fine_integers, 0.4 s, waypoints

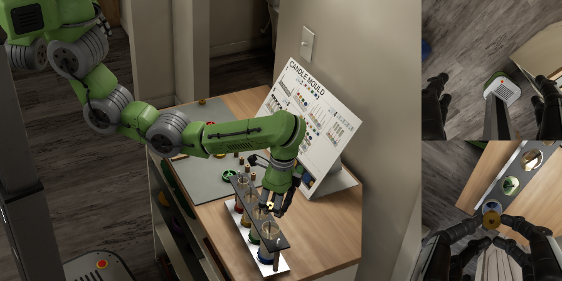R 391 -622 209, 0 1 -100, 91 41 0, 22, tips 19 -19 146, 18 20 146, -18 9 143, -18 -9 143. L 363 478 249, 0 0 -100, 61 -79 0, 126, tips 18 74 147, 18 -74 147, -18 -74 147, -18 74 147. Base. Camera -302 -1359 1200, 44 66 -61, 83 -55 0
39136,-62157,20904,-17030,-26289,-151,2234,1862,-1870,14626,1842,1964,14617,-1842,865,14265,-1842,-853,14272,36284,47787,24941,29722,10158,-69,12610,1842,7400,14658,1842,-7406,14654,-1842,-7406,14654,-1842,7407,14654,0,0,0

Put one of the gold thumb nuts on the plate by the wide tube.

38112,-67920,17499,-17827,-25912,-21,740,1862,-1019,14331,1842,799,14225,-1842,855,14267,-1842,-830,14260,36296,47739,24964,29726,10159,-77,12610,1842,7400,14657,1842,-7406,14655,-1842,-7406,14655,-1842,7408,14654,-2,-7,-2
